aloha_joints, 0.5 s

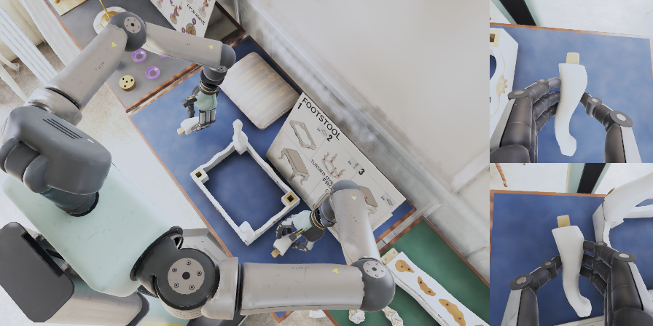R joints 79 51 -115 96 -67 20 51, 351 -271 68, -47 26 -84, 20 96 19, 26, tips 0 -21 143, 23 24 146, 0 22 147, -23 18 145. L joints 85 20 -126 69 -77 28 35, 451 236 70, -51 9 -86, 18 98 -1, 26, tips 0 22 144, 23 -24 147, 0 -22 146, -23 -21 146. Torso joints 824. Base. Camera 124 -416 1379, 23 30 -93, 67 -74 -7
[1.475, 0.352, -2.201, 1.213, -1.342, 0.482, 0.613, 0.21, 0.000, 0.022, 0.144, 0.023, -0.024, 0.147, 0.000, -0.022, 0.146, -0.023, -0.021, 0.146, 1.372, 0.897, -2.007, 1.675, -1.165, 0.355, 0.885, 0.20, 0.000, -0.021, 0.143, 0.023, 0.024, 0.146, 0.000, 0.022, 0.147, -0.023, 0.018, 0.145, 0.824, 0.000, 0.000, 0.000]

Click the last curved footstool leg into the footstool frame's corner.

[1.594, 0.468, -2.160, 1.358, -1.312, 0.576, 0.462, 0.09, 0.000, -0.008, 0.129, 0.023, -0.004, 0.140, 0.000, -0.005, 0.141, -0.023, -0.007, 0.141, 1.483, 0.948, -2.001, 1.876, -1.155, 0.248, 0.806, 0.09, 0.000, 0.006, 0.130, 0.023, 0.007, 0.141, 0.000, 0.002, 0.140, -0.023, 0.006, 0.141, 0.825, 0.000, 0.000, 0.000]
